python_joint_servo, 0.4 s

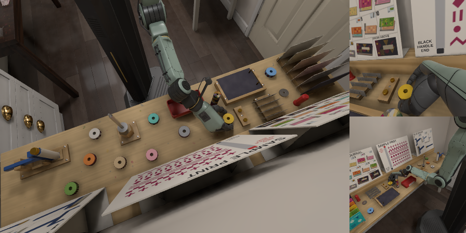R joints 59 3 83 48 -49 -4, 496 -353 18, 61 36 -70, 51 -86 0, 31, tips 20 21 149, 19 89 150, 8 53 90, -14 48 80. Torso joints 702. Base. Camera 359 -653 740, -12 34 -93, 97 22 -4
arm.servo_j([1.032, 0.044, 1.440, 0.840, -0.860, -0.076])
arm.gripper.move(0.031)
arm.move_thumb(0.020, 0.021, 0.149)
arm.move_index(0.019, 0.089, 0.150)
arm.move_middle(0.008, 0.053, 0.090)
arm.move_ring(-0.014, 0.048, 0.080)
torso.move(0.702)
base.move(0.000, 0.000, 0.000)

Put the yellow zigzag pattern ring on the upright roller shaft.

arm.servo_j([1.031, 0.044, 1.440, 0.838, -0.858, -0.076])
arm.gripper.move(0.012)
arm.move_thumb(0.020, 0.039, 0.145)
arm.move_index(0.022, 0.071, 0.146)
arm.move_middle(0.008, 0.052, 0.086)
arm.move_ring(-0.014, 0.048, 0.076)
